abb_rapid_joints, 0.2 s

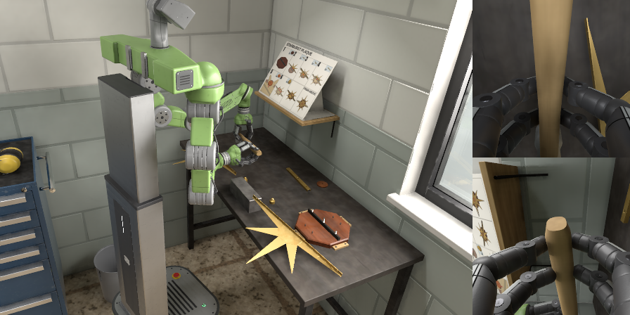R joints -49 -34 31 90 65 69 77, 486 -60 1010, 98 -17 6, 6 -1 -100, 17, tips 16 -8 145, 18 25 147, -18 29 147, -18 -3 142. L joints -8 13 46 54 123 150 105, 565 113 968, -3 -8 -100, -92 38 0, 6, tips 18 11 147, 18 -11 147, -18 -11 147, -18 10 147. Torso joints 771. Base. Camera -677 -1230 1864, 59 65 -48, 76 -65 5
T_ROB_R: MoveAbsJ [-48.9,-33.8,30.9,90.1,65.1,69.2,76.7], vmax, fine, tool0;
T_ROB_R: g_MoveTo 17.0;
T_ROB_R: Set_thumb [16.4,-8.3,144.9];
T_ROB_R: Set_index [18.4,24.7,146.7];
T_ROB_R: Set_middle [-18.4,29.4,146.5];
T_ROB_R: Set_ring [-18.4,-2.7,141.9];
T_ROB_L: MoveAbsJ [-7.7,12.5,46.0,54.2,122.7,150.5,104.8], vmax, fine, tool0;
T_ROB_L: g_MoveTo 6.0;
T_ROB_L: Set_thumb [18.4,11.0,147.0];
T_ROB_L: Set_index [18.4,-11.0,146.8];
T_ROB_L: Set_middle [-18.4,-10.8,146.7];
T_ROB_L: Set_ring [-18.4,10.1,146.7];
Set_torso [770.8];
Set_base [0.0,0.0,0.0];

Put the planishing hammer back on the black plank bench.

T_ROB_R: MoveAbsJ [-49.0,-33.7,30.9,90.0,65.1,69.3,76.6], vmax, fine, tool0;
T_ROB_R: g_MoveTo 1.7;
T_ROB_R: Set_thumb [16.6,22.7,123.4];
T_ROB_R: Set_index [21.4,-17.3,126.2];
T_ROB_R: Set_middle [-15.9,-21.6,115.0];
T_ROB_R: Set_ring [-16.4,32.3,112.9];
T_ROB_L: MoveAbsJ [-7.7,12.6,46.0,54.2,122.6,150.7,104.9], vmax, fine, tool0;
T_ROB_L: g_MoveTo 0.0;
T_ROB_L: Set_thumb [18.4,1.2,143.1];
T_ROB_L: Set_index [18.4,-1.0,142.8];
T_ROB_L: Set_middle [-18.4,-1.3,142.8];
T_ROB_L: Set_ring [-18.4,7.8,145.8];
Set_base [-0.3,-0.1,0.0];
